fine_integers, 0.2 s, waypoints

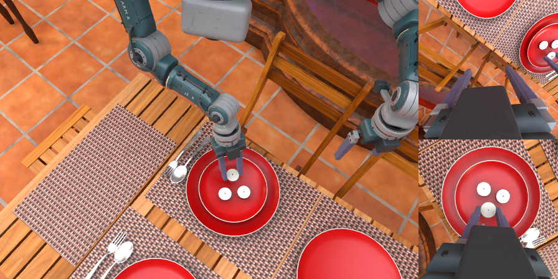R 362 16 778, 36 10 -93, 26 -97 0, 34. L 397 295 941, 0 0 -100, 0 -100 0, 80. Camera 654 -75 1636, -42 4 -91, 10 100 0
36208,1567,77789,-30114,-3905,-5851,3389,39692,29531,94119,-31407,0,4,8000

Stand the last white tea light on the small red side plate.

36223,1639,77598,-30114,-3915,-5851,2406,39702,29525,94122,-31415,0,2,8000
